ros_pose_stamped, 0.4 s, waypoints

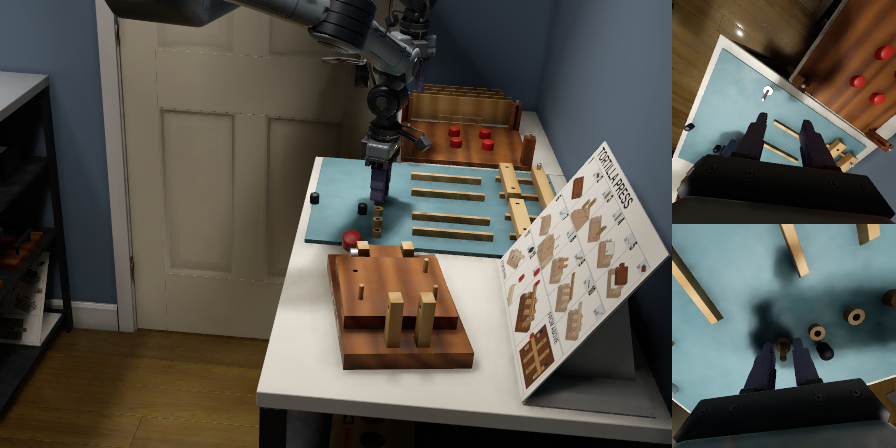R 398 85 39, 0 0 -100, -8 -100 0, 27. L 399 329 201, 0 0 -100, 82 57 0, 46. Base. Camera 684 -1498 759, -21 87 -45, 96 26 5
right_pose: {position: {x: 0.3975, y: 0.0855, z: 0.0386}, orientation: {x: 0.999, y: -0.038, z: -0.002, w: 0.001}}
right_gripper: {position: 0.0266}
left_pose: {position: {x: 0.3989, y: 0.3292, z: 0.2007}, orientation: {x: -0.463, y: -0.886, z: 0.000, w: 0.001}}
left_gripper: {position: 0.0463}
base: {forward: 0.0000, left: 0.0000, turn_left: 0.000}

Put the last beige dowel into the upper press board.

right_pose: {position: {x: 0.3975, y: 0.0855, z: 0.0386}, orientation: {x: 0.999, y: -0.041, z: -0.002, w: 0.000}}
right_gripper: {position: 0.0000}
left_pose: {position: {x: 0.3987, y: 0.3288, z: 0.2011}, orientation: {x: -0.463, y: -0.886, z: 0.000, w: 0.001}}
base: {forward: 0.0002, left: -0.0003, turn_left: 0.000}
